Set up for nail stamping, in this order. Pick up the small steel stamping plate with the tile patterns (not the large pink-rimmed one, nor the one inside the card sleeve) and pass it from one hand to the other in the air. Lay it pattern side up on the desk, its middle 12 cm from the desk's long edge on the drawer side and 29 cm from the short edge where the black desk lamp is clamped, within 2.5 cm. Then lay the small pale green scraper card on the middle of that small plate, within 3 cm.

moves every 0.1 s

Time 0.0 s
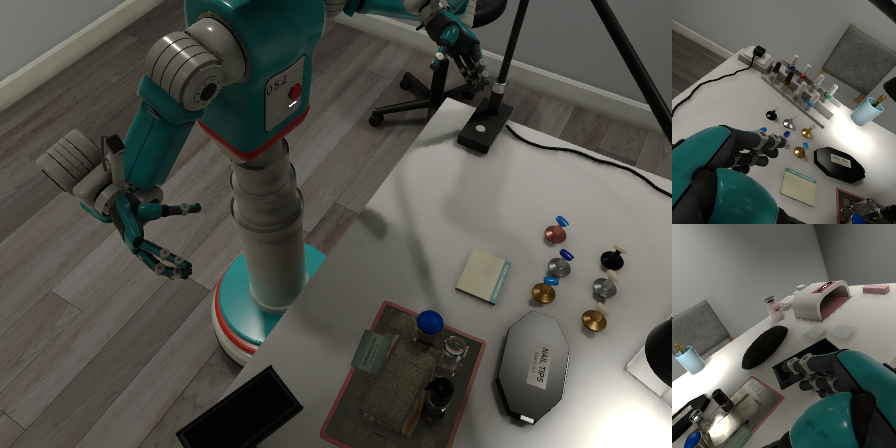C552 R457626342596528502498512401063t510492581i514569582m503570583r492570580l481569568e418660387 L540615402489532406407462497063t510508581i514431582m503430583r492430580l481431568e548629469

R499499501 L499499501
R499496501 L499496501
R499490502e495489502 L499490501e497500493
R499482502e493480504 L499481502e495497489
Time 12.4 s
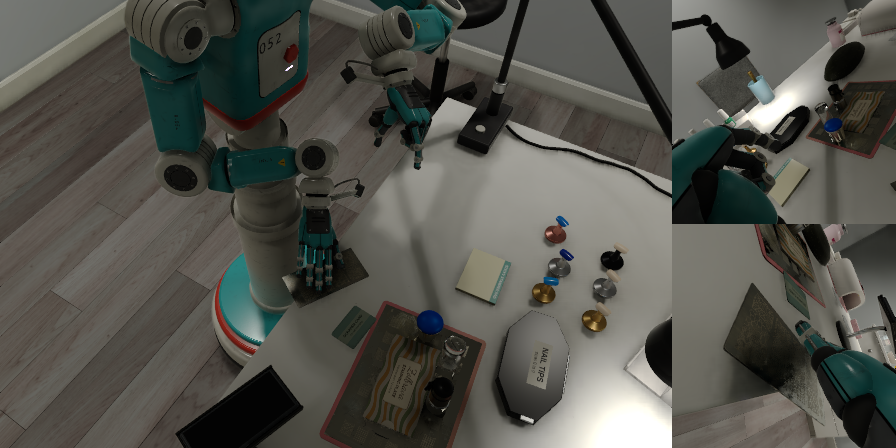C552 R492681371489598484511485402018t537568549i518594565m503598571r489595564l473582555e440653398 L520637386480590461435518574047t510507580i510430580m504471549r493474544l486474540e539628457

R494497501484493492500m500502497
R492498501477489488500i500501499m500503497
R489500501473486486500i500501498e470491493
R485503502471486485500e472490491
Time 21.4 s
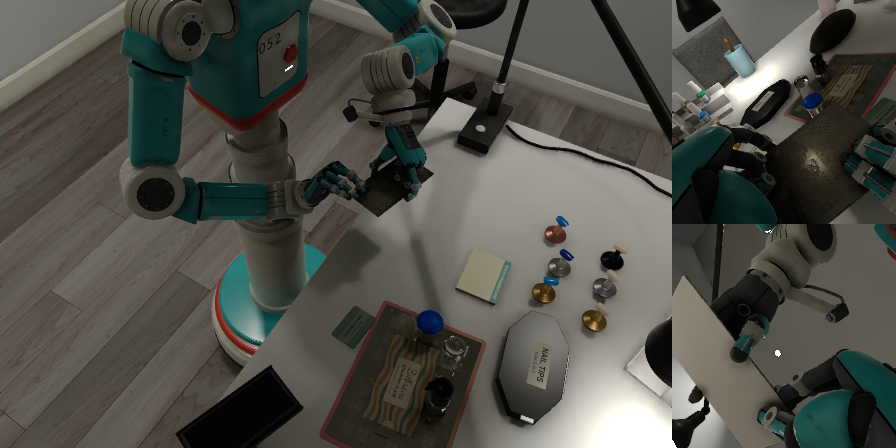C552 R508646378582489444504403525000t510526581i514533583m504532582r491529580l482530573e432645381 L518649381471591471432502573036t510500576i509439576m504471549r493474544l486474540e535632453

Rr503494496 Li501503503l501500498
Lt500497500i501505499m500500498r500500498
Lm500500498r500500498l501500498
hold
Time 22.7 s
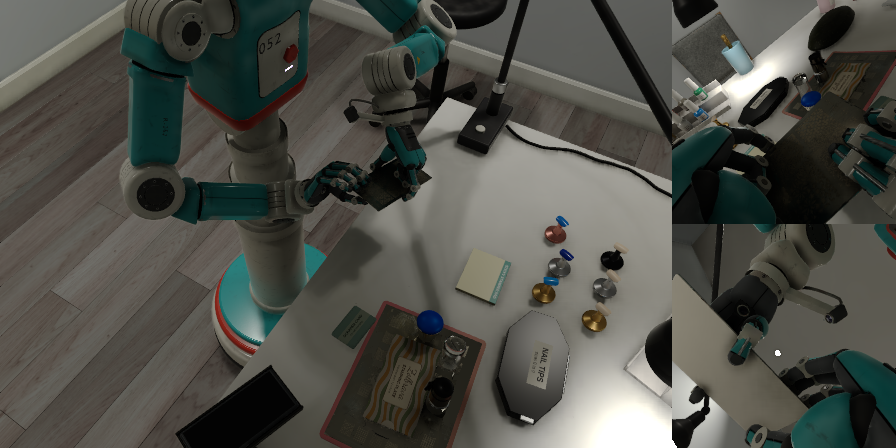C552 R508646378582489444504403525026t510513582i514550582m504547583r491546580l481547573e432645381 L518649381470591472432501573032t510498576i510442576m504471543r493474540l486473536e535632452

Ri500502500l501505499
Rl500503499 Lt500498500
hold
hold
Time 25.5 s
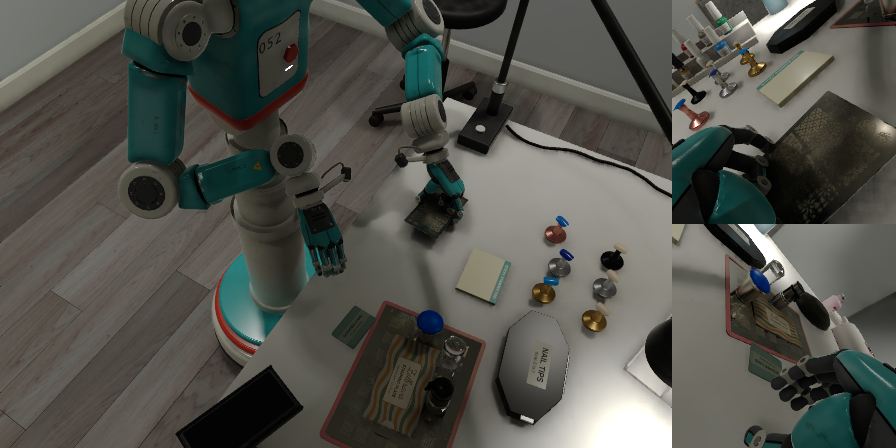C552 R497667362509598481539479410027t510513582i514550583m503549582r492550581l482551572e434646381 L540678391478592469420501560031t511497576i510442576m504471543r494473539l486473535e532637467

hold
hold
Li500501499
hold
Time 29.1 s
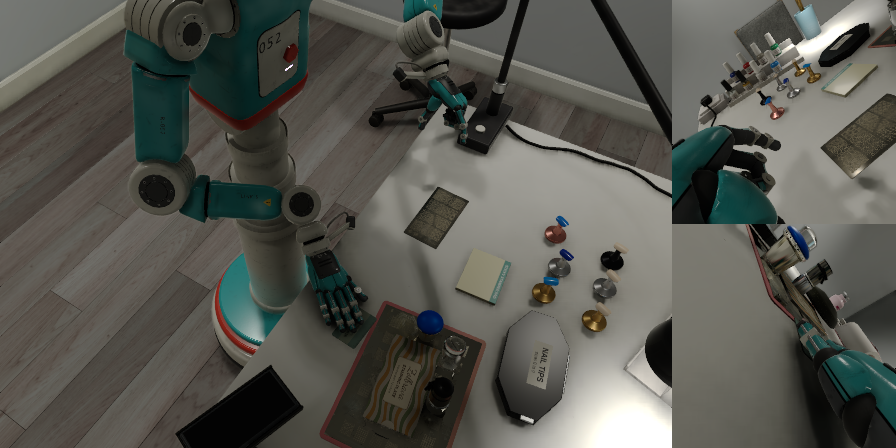C552 R500686354513595472538469413020t536569549i518596563m503602566r488596564l474581557e435648384 L543659419488591461421515559047t510508579i510430580m504471549r494473543l486474539e534618496

Rl500499500 Lr500500501
R498501500m501498501r500499501l500500499
R497501501501498500500m501498501l500499500
R495501502501495501500m500498500l499502498
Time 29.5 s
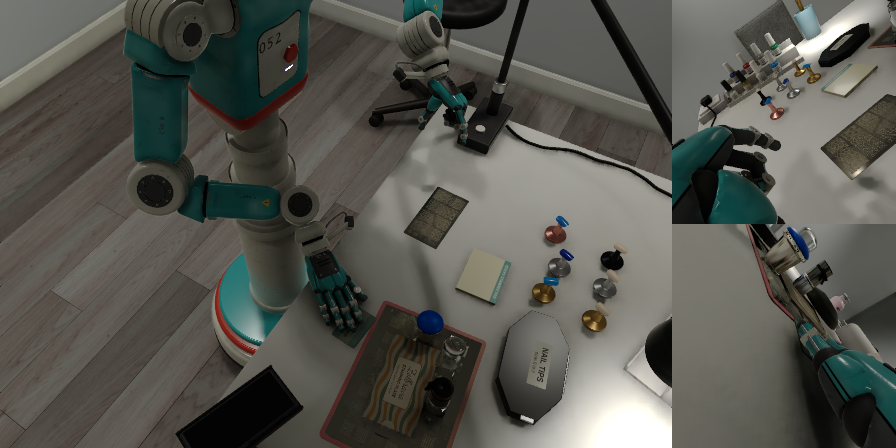C552 R499686355513595472540469414020t536569549i518595563m503602566r488596564l474579559e435648384 L543659419488591461421515559047t510508579i510430580m504471549r494473544l486474539e534618496

R492502504501492501500m500499500
R489502505500488500500m500499499
R487501507500485500500m500496502r500498502l500500499
R486501508501483500500i499498503m500498502
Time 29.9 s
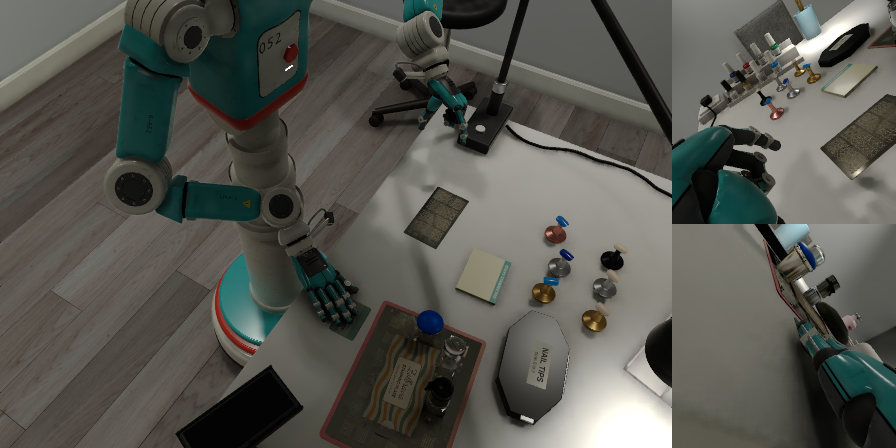C552 R495687357518595475555469423020t536569549i518595563m503601565r488596563l474580557e428645382 L543658419488591461421515559047t510508579i510430580m504471549r494473544l486474539e534618496

R486501508501482500500i499497503l500500499 L499500501
R487502508500481501500i500498503m501499503
R490502508500481501500i500497503m501498503
R492502508501481501500i500497503r501498503l500500501
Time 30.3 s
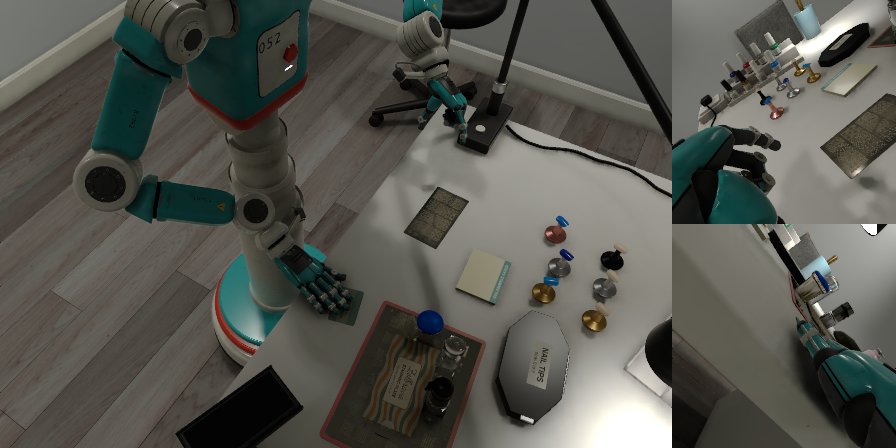C552 R491687360524595480574469440020t536569549i517596562m503603565r488597563l473581556e420639378 L543659419488591461421515559047t510508579i510430580m504471549r494473544l486474539e534618496

R494501507501481500500i500496504m501497504l500501500
R495502507501481500500r501497504
R495502507501481501500m501496504
R495502507500481501500m501496505r501497503l500500499
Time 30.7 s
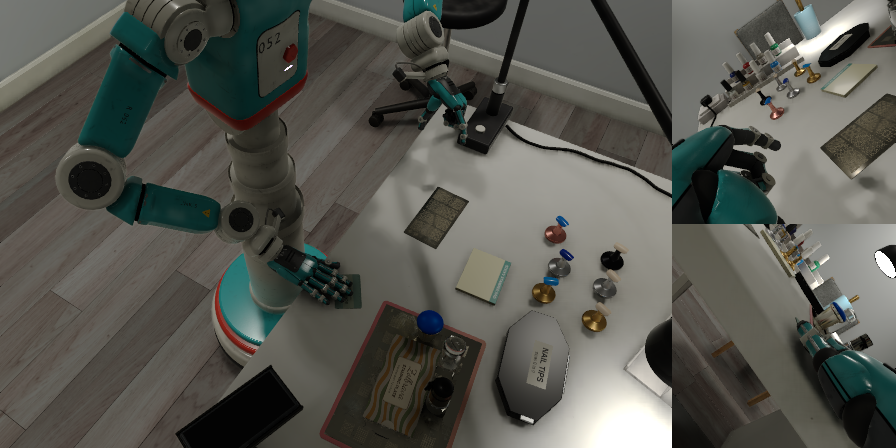C552 R490687363529595487587469462020t536569549i517596563m503603565r488597563l473582556e417634374 L543659419488591461421515559047t510508579i510430580m504471549r494473544l486474539e534618496

R496502507500481501500
R497503507501481501500m501496505r501497503
R498502506501481501500i501496505m501496504r501496505l500501499
R498502505500481502500m501496505
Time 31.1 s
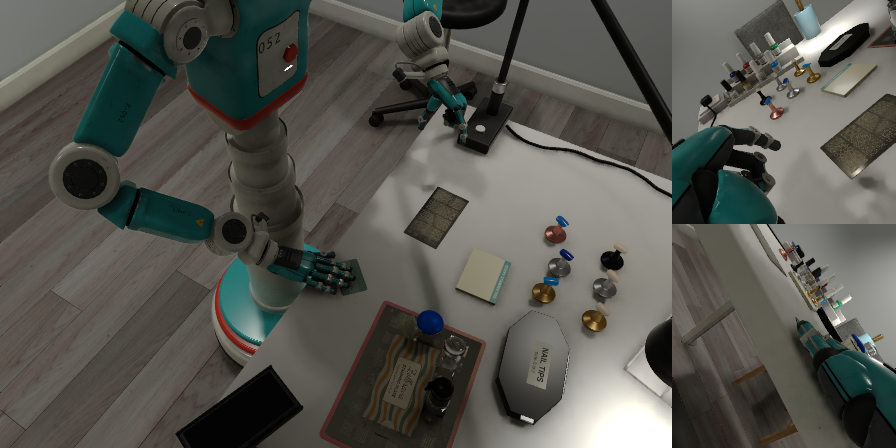C552 R489687366531595495594468487020t536569549i518596563m503603565r488597563l474581556e418630371 L543659419488592461421515559047t510508579i510430580m504471549r494473544l486474539e534618496

R499503505500481502500i500495505
R499503506500481501500r501495505
R499502506500481501500i500495506m501494507
R500503506500481502500
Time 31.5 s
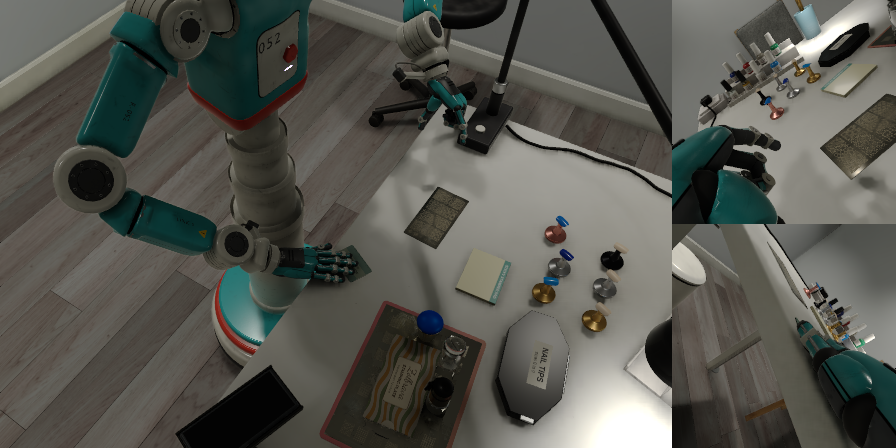C552 R490687368532595504594468513020t536569549i517595563m503603566r488596564l474582556e421627366 L543659419488592461421515559047t510508579i510430580m504471549r494473544l486474539e534618496

R501503505500481502500i501495506m501494507
R501503506500481502500i501495505
R500503507500481502500m501494506
R499503507499481502500m501495506
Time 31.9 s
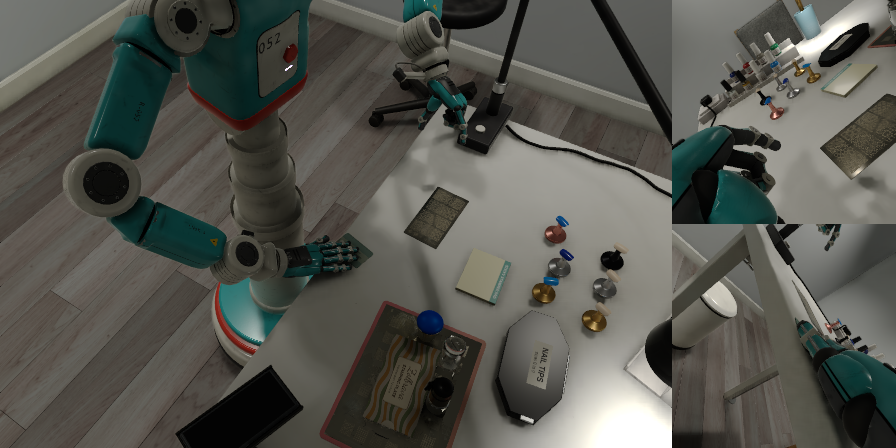C552 R491687370530595512587468537020t536569549i518595563m503602566r488596564l474582556e426625363 L543659419488592461421515559047t510508579i510430580m504471549r494473544l486474539e534618496

R499503507499483502500i500495505r501495505
R499503506499486502500m501494506
R499503505499490502500i500494505m501493507
R498503503499493502500r502495505
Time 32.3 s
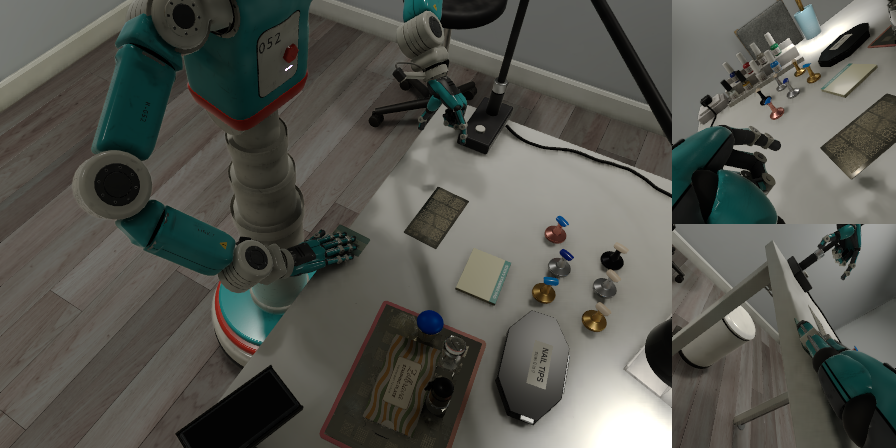C552 R491687372527595517579468552019t536569549i518594564m503602566r488595564l474582556e430625361 L543659419488592461421515559047t510508579i510430580m504471549r494473544l486474539e534618496

R498503502499496502500i500494505
Rm501493507
Ri500495506
Rr501496505
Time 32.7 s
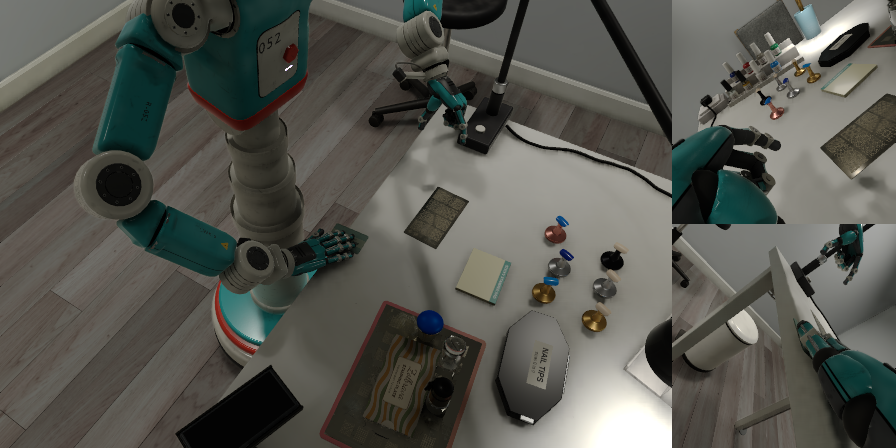C552 R491687373527595518578468554019t536569549i518594564m504602567r489595564l474582556e430625361 L543659419488592461421515559047t510508579i510430580m504471549r494473544l486474539e534618496

R499499500500500500500m500493507
R500497501499500501500i500495505
R500496501r500496504
R500492500498500502500r500499501
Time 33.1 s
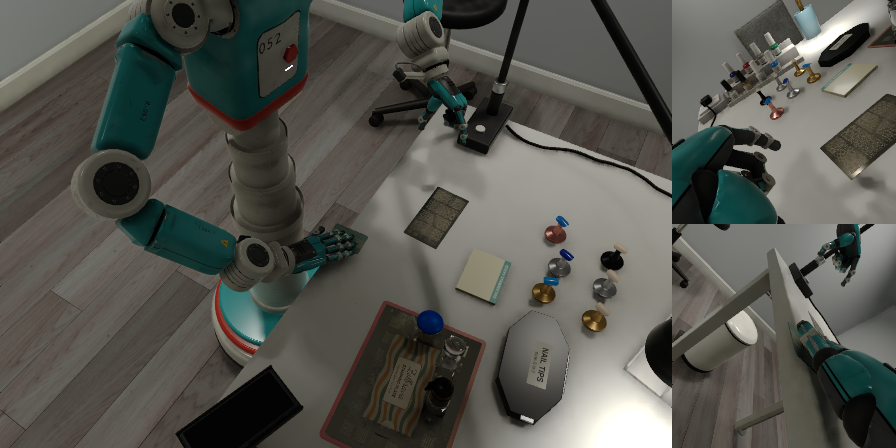C552 R491685373526595517578468554015t536569549i518591568m504598571r489592569l474582556e430624361 L543659419488592461421515559047t510508579i510430580m504471549r494473544l486474539e534618496

R501489501498499502500i499498502m499496503
R503488505495496500500i500503497m499500499r499502498
R505489508490492499500i500505495m499505496r499503497
R507488513484487498500m500505496r499503497
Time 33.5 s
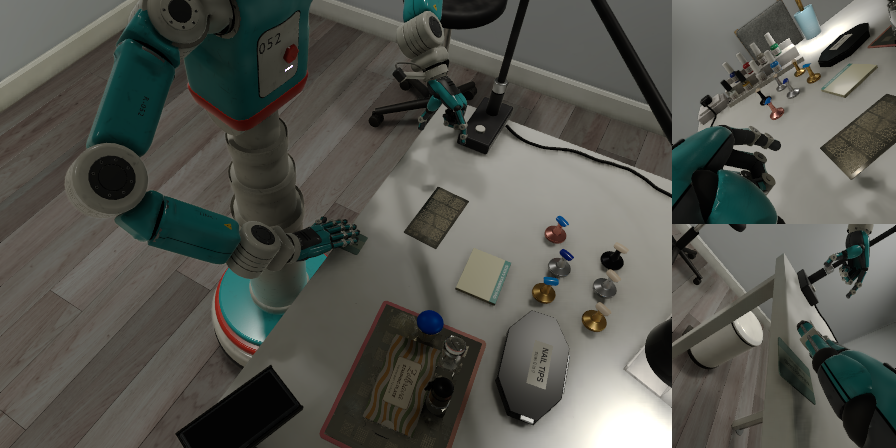C552 R493680375525596509573475563017t536569549i518593565m503599570r488594566l474582556e430620359 L543659419488592461421515559047t510508579i510430580m504471549r494473544l486474539e534618496

R508486516481484497500m500504496
R509485517480484497500r500502498
R508486517480484497500
R507487514483486497500r500501498
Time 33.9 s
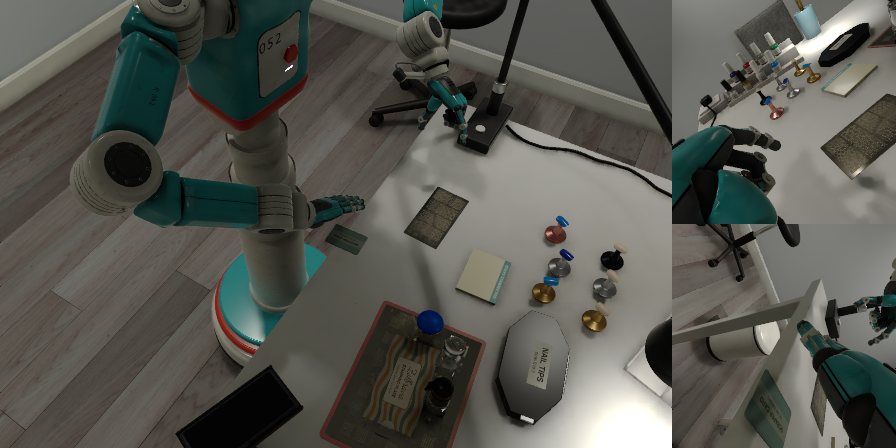C552 R497675381530595488555493583019t536569549i518594564m503601567r488596564l474582556e436613355 L543659419488592461421515559047t510508579i510430580m504471549r494473544l486474539e534618496

R505490511486489497500
R502495507
R500498503497498500500r500501499
R500499501r500501499
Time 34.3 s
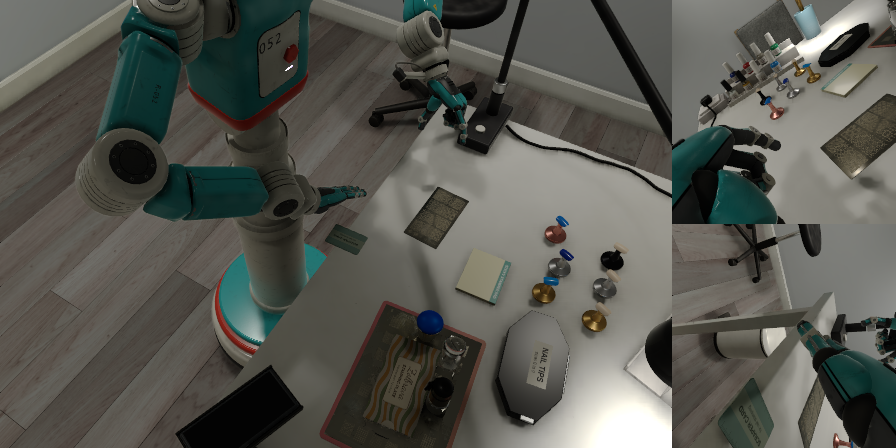C552 R498672383533593482548500588019t536569549i518594564m503601567r488596565l474582556e438612355 L543659419488592461421515559047t510508579i510430580m504471549r494473544l486474539e534618496

hold
Rr500501499
Rt507494503i498497503m500495505
Rt515478514i495490510m499472515r501483512l501494506
Rt510459525i494481514m500441507r503450513l504471513
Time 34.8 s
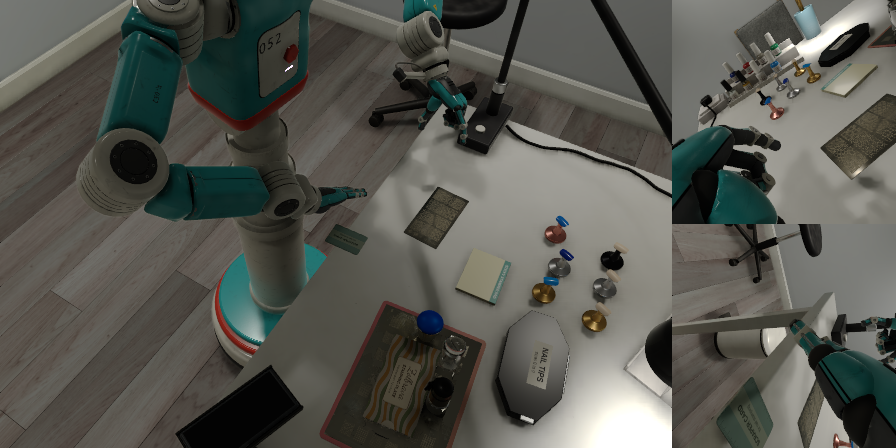C552 R498672383533593482548500588019t544562553i516591568m502592575r489592568l474580557e438612355 L543659419488591461421515559047t510508579i510430580m504471549r494473544l486474539e534618496

Rt487444529i495479513m501438480r505435488l510450500
Rt462444520i497485508m502460469r504452469l511455480
Rt464464508r503481469l503475472
Rt477480499l504494484
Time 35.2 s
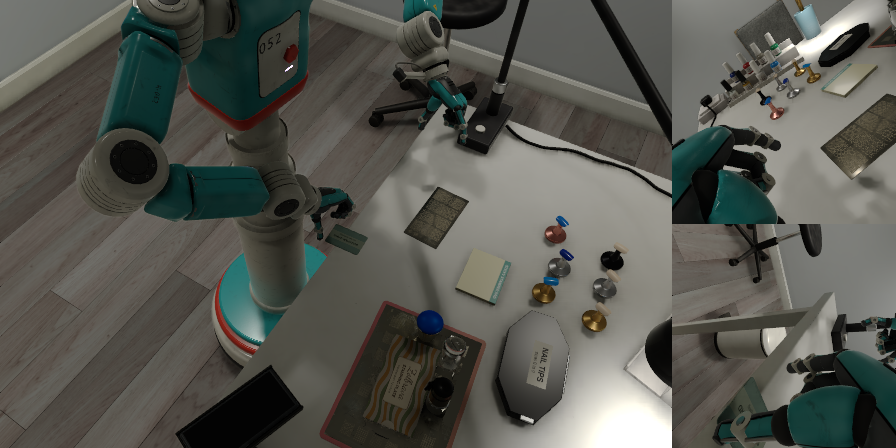C552 R498672383533593482548500588040t519500583i510571581m504529553r494527549l484526547e438612355 L543659419488592461421515559047t510508579i510430580m504471549r494473544l486474539e534618496

Rm500499496r500500495l502500493
R499500501t497496499r500500498
R498503501m500500498l501500498
R498507501500500499500
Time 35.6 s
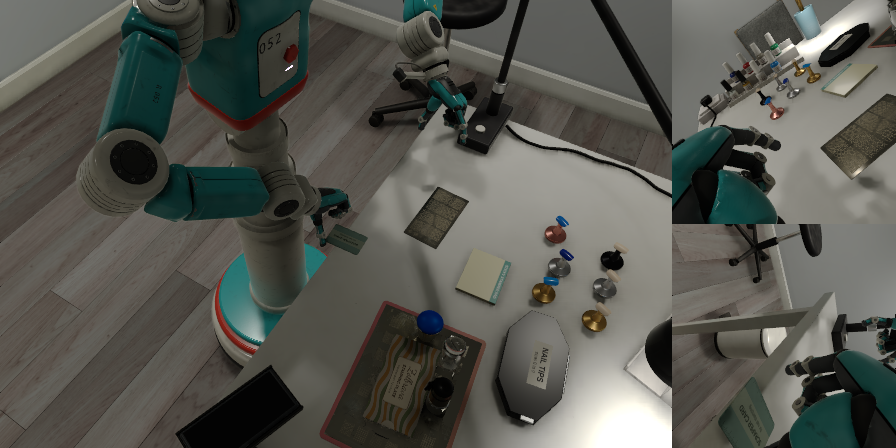C552 R498673383533593482548500588047t510492581i510569582m504529550r494526544l485526540e438612355 L543659419488592461421515559047t510508579i510430580m504471549r494473544l486474539e534618496

R498510500
R498512500500499500500
R499510501
R500507501
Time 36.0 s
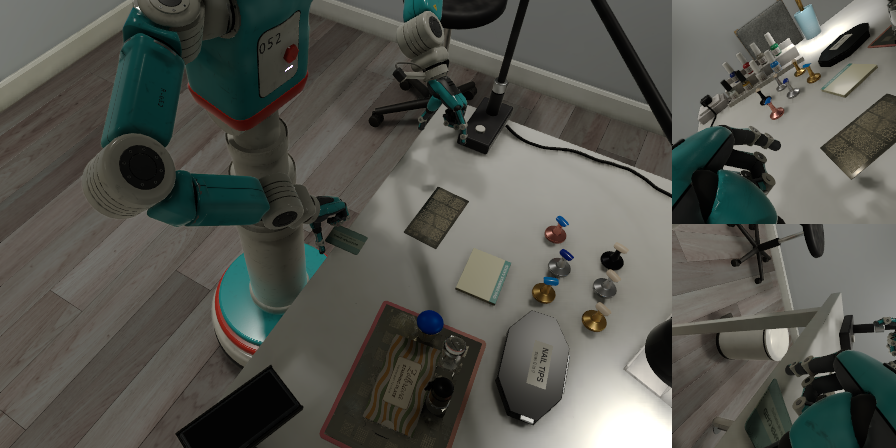C552 R498678382533593482548500588047t510492581i510569582m504529549r494526543l486526539e440614355 L543659419488592461421515559047t510508579i510430580m504471549r494473544l486474539e534618496

R499503501
hold
hold
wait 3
R499500502
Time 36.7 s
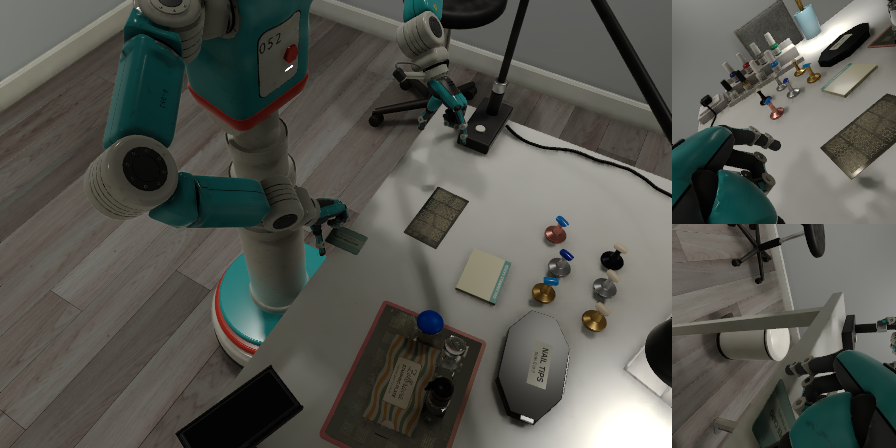C552 R498679382533593482548500588047t510492581i510569582m504529549r494526543l486526539e440614355 L543659419488592461421515559047t510508579i510430580m504471549r494473544l486474539e534618496

hold
R499499502
hold
hold
Rt500507501i500495501
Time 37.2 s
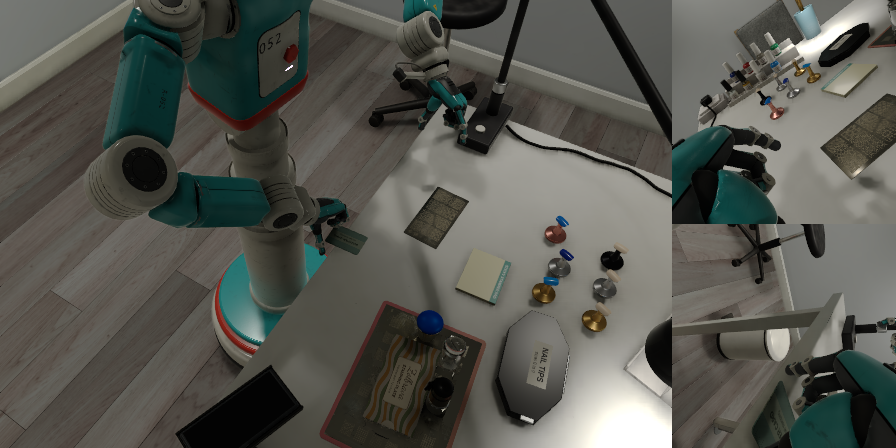C552 R497679383533593482548500588047t510492581i510569582m504529549r494526543l486526539e440615355 L543659419488592461421515559047t510508579i510430580m504471549r494473544l486474539e534618496

R500500500t500515501i500488501
Ri500487500
Rt500511500i500489500
Rt500508500i500495500
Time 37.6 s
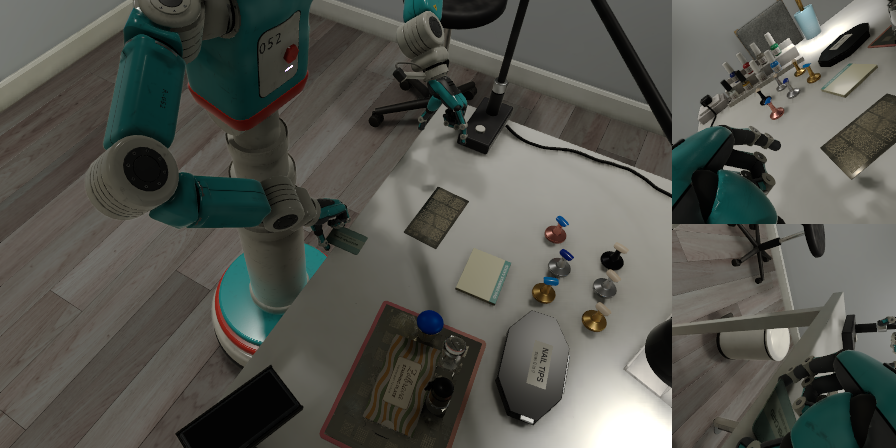C552 R498679382533593482548500588025t510507582i510555583m504529549r494526543l486526539e440614355 L543659419488592461421515559047t510508579i510430580m504471549r494473544l486474539e534618496

Ri500495500
Rt500498500
Rt500499500i500495500m500500498r500500499l500500499
Rt500501500i500497500r500500498l500500498
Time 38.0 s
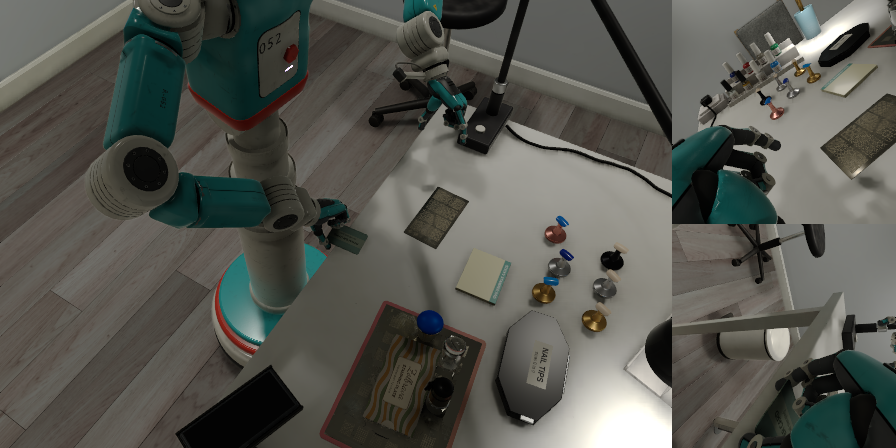C552 R498679382533593482548500588022t510508582i510551583m504529549r494526543l486526539e440614355 L543659419488592461421515559047t510508579i510430580m504471549r494473544l486474539e534618496

Rt500506499i500495499m500500498
R499499502t500507499m500500498r500500498
R500496501t500507499i500495499l500501499
R501493500i500495500r500501499
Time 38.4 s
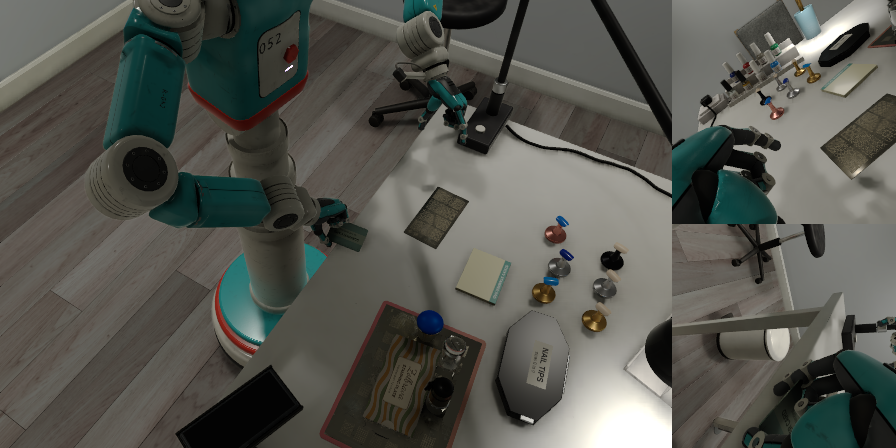C552 R498678382533593482548500588016t510512582i510547582m504529546r494526541l486526537e440614355 L543659419488592461421515559047t510508579i510430580m504471549r494473544l486474539e534618496

R505489498m500500499
R510486496t500504500i500495500e510490497
R517485496
R524487498500501500500t500503500i500499500
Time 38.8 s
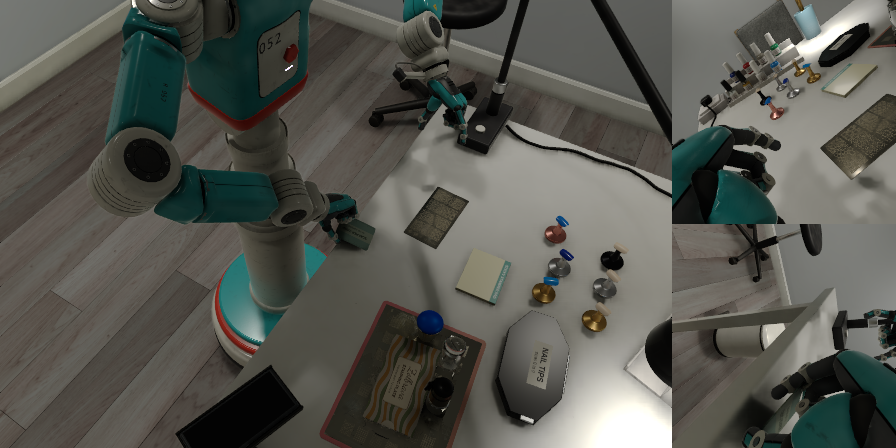C552 R502673380533593482548500588015t510512582i510544582m504529545r494527540l486527537e443611354 L543659419488592461421515559047t510508579i510430580m504471549r494473544l486474539e534618496

R531490505501502500500t500502500m500500501
R536493512501503500500t500501500i500501500r500500501l501499500
R538495517500504500500i500501500l501499501
R539496519500504500500t500500499m500500501e539505510
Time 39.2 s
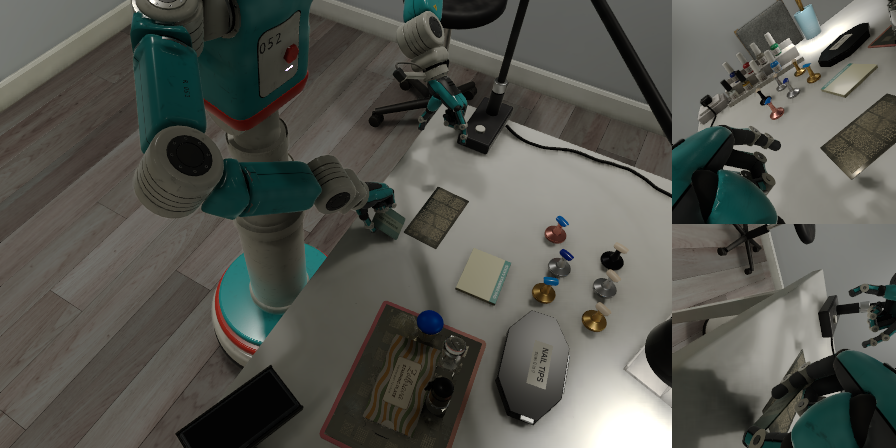C552 R517670384532593481551500586015t510512582i510545582m504529546r494527541l486526537e455612355 L543659419488592461421515559047t510508579i510430580m504471549r494473544l486474539e534618496

R539496519500504500500t500502500i500498500r500500501l500500501
R537496518500503501500i500498500m500500502
R531499516500503500500
R524502514500503500500t500501500
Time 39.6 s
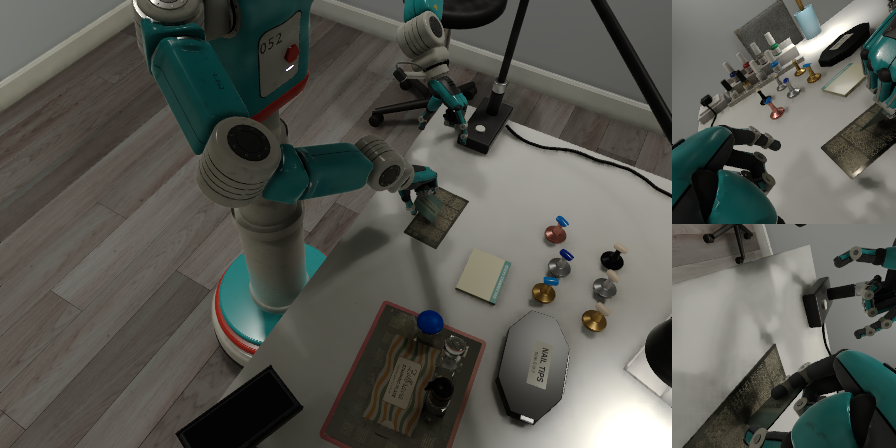C552 R533669391530593480555500583013t510513582i510544583m504529548r494527542l486526538e470614362 L543659419488591461421515559047t510508579i510430580m504471549r494473544l486474539e534618497

R512506510r500500501 L498499500
R502510506
R496512503l500500501
R494512503
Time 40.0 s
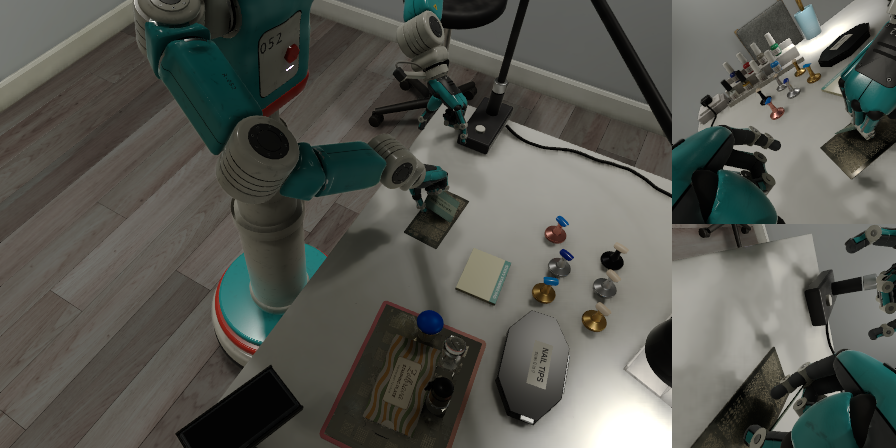C552 R536673394529593479557500582014t510513582i510544583m504529548r494527543l486526538e474618365 L543659419488591461421515559047t510508579i510430580m504471549r494473544l486474539e534618496

R495510503
R496506502t500499500i500505500m500500501r500500501
R497503501
hold
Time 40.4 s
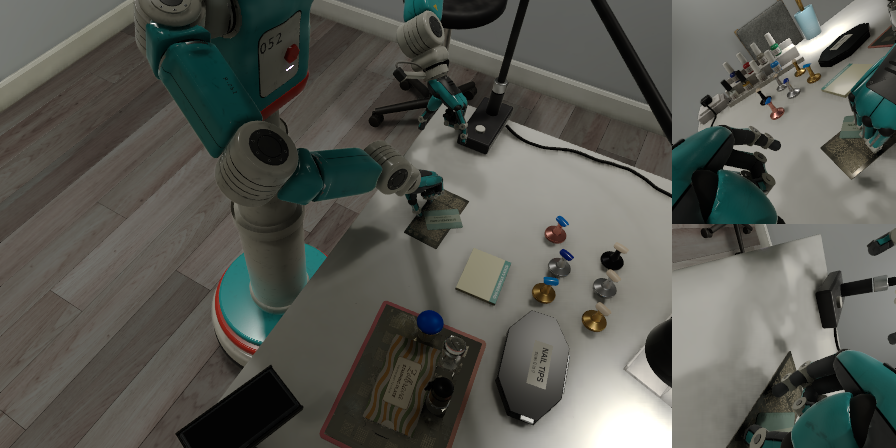C552 R535676395530593479557500582015t510513582i510547583m504529549r494527544l486526539e473620366 L543659419488591461421515559047t510508579i510430580m504471549r494473544l486474539e534618496

hold
Ri499502500
R498498501t500491500i499510500
R498493501t500476498i500523498
R497487499i500519499
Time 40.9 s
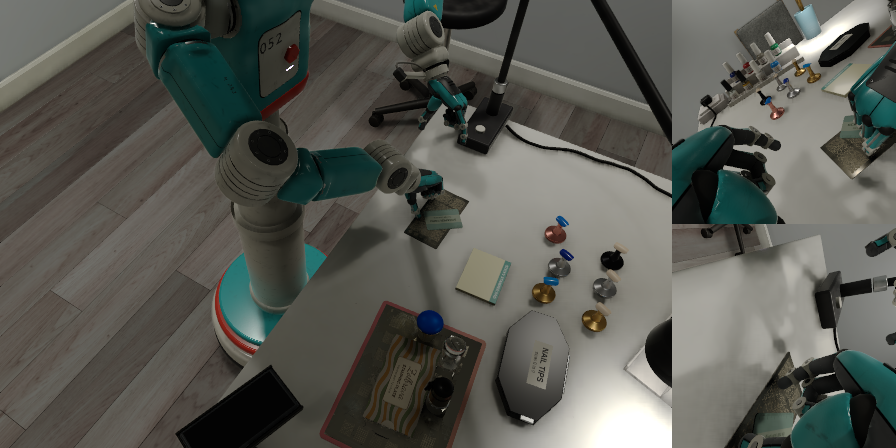C552 R535675395529593479557500582031t510503583i509560583m504529549r494527544l486526539e473620365 L543659419488591461421515559047t510508579i510430580m504471549r494473544l486474539e534618496

R494480497500502500500t500488499
R487476493500506500500t500498500i500501500e482498489
R476473485500511500500e467505486
R466473477500515500500e456508485
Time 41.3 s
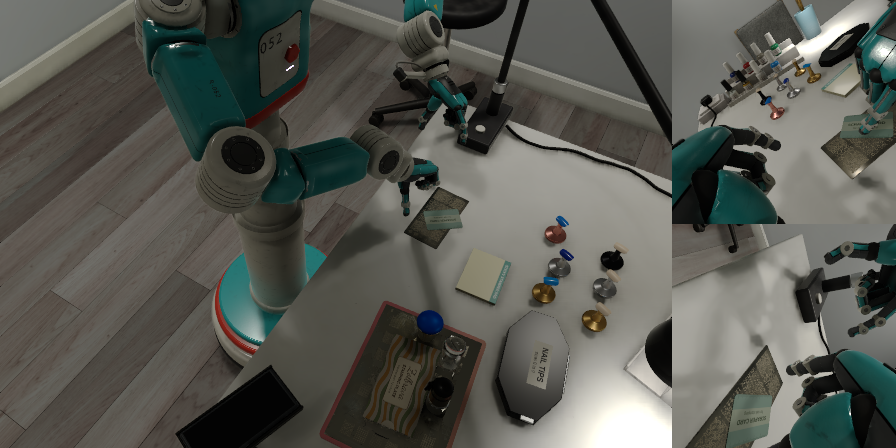C552 R530666391527593477563500577048t510492581i510570582m504529549r494527544l486526539e465619361 L543659419488591461421515559047t510508579i510430580m504471549r494473544l486474539e534618496

R461474473500517500500e452506488
R463477474500517500500e455503493
R471482480500513500500e466501497
R481488487500508500500e479500499
